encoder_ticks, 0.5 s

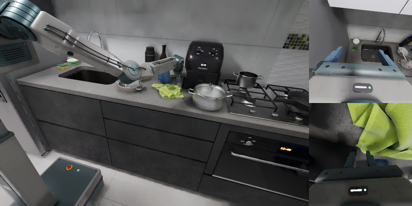R joints 38 46 45 44 -65 132, 666 -745 973, 47 -9 -88, -22 95 -22, 35. L joints 34 137 125 118 -47 33, 424 390 1566, 82 0 -58, 0 -100 0, 110. Torso joints 874. Camera -368 -835 1411, 82 22 -52, 28 -96 3
2479,2566,2558,2551,1305,3545,35,2432,3603,3472,3393,1515,2422,110,874

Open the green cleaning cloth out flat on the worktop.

2520,2590,2534,2599,1143,3264,35,2433,3603,3473,3394,1515,2422,110,874
